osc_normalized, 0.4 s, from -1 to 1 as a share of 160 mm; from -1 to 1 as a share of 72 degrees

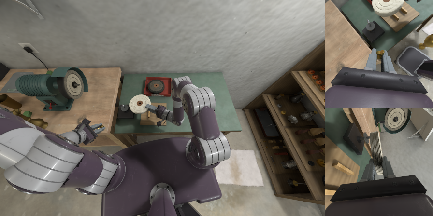R 433 1 947, 61 78 -9, 6 7 100, 24. L 314 283 1020, 52 -41 -75, -81 -52 -28, 18. Base. Camera 7 -12 1688, 47 -10 -87, -20 -98 0

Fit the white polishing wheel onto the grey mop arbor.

[0.099, 0.516, 0.036, 0.025, -0.028, -0.081, 1.00, -0.002, 0.005, -0.001, 0.000, 0.000, 0.000, 0.99, 0.000, 0.000, 0.000]
